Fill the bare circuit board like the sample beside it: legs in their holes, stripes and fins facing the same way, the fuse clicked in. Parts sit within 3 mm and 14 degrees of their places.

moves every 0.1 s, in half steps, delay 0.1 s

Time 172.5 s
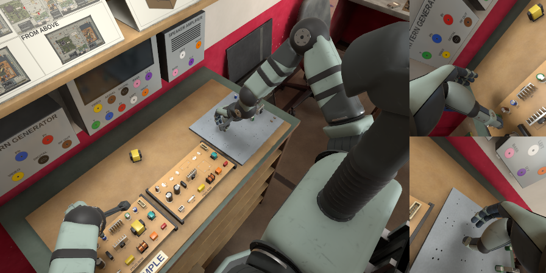C551 R524704433500600500454500589030t513518604i520560606m505561605r492534555e566593406 L427685326500600501576500434081t513510603i518411604m503411605r489410602e459607249

R551518591500522500500
R540528568500516500500
R525534541500510500500
R511528519
hold
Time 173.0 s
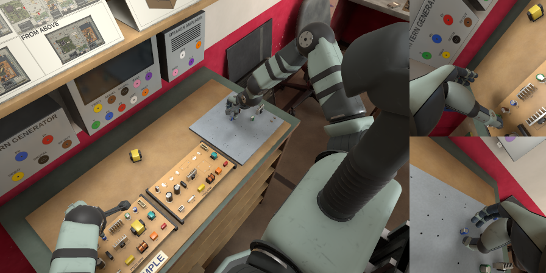C551 R535711452501600499468501595030t513518604i520560606m505561605r492534555e574600413 L427685327500600501576500435081t513510603i518411604m503411605r489410602e459607249

R501500498502500501500
hold
hold
R499506497502502501500t500503500i500496500m500497500
R497514496502504501500t500504500i500494500m500495500
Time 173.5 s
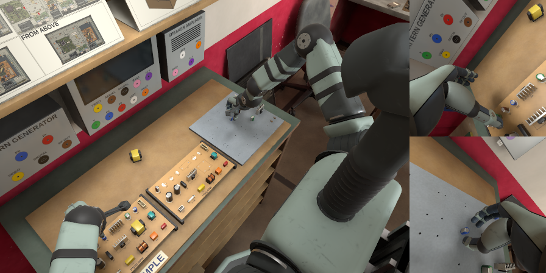C551 R535712452501600500468500595029t513519604i520560606m505561605r492534555e574602414 L427685326500600501576500434081t513510603i518411604m503411605r489410602e459607249

R499518497t500504500i500494500
R501516498500502500500t500504500i500494500m500495500
R501510498t500503500i500494500m500495500
R503506499t500503500i500494499m500495500
R503502499t500503500m500495500
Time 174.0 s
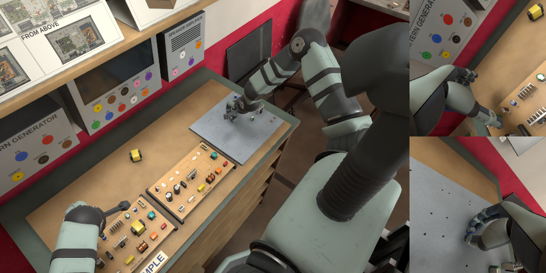C551 R534716452500600500470500595015t513524604i520551606m505553605r492534555e571605415 L427685327500600500576500434081t513510603i518411604m503411605r489410602e459607249

Rt500504500i500498500m500495500
Rt500504500
Rt500504500
Rt500502499i500499499
R503496499t500506498i499497499m500496498r500500499
